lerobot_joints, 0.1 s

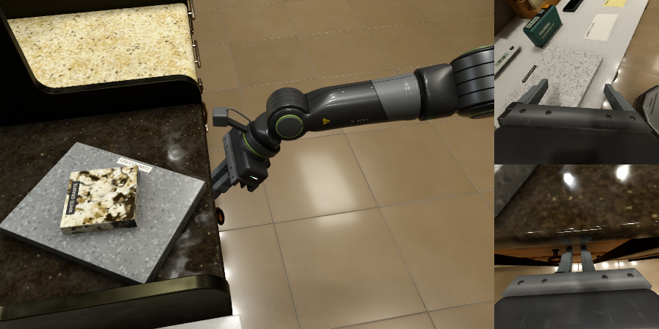R joints 4 36 73 -135 42 -13, 540 -493 87, 64 0 -77, 0 -100 0, 16. L joints 14 34 86 73 -66 105, 579 307 221, 51 -59 -62, -86 -42 -30, 110. Torso joints 828. Camera 545 -20 683, -10 -65 -75, -99 17 -2
{"right_j1.pos": 4.4, "right_j2.pos": 35.8, "right_j3.pos": 73.5, "right_j4.pos": -135.3, "right_j5.pos": 41.6, "right_j6.pos": -13.0, "right_grip.pos": 14, "left_j1.pos": 13.9, "left_j2.pos": 33.9, "left_j3.pos": 86.4, "left_j4.pos": 73.2, "left_j5.pos": -66.3, "left_j6.pos": 104.6, "left_grip.pos": 100, "t1.pos": 828.1}

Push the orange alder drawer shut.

{"right_j1.pos": 1.9, "right_j2.pos": 36.6, "right_j3.pos": 76.7, "right_j4.pos": -135.4, "right_j5.pos": 41.2, "right_j6.pos": -11.4, "right_grip.pos": 15, "left_j1.pos": 13.9, "left_j2.pos": 34.0, "left_j3.pos": 86.6, "left_j4.pos": 73.2, "left_j5.pos": -66.2, "left_j6.pos": 104.7, "left_grip.pos": 100, "t1.pos": 828.1}
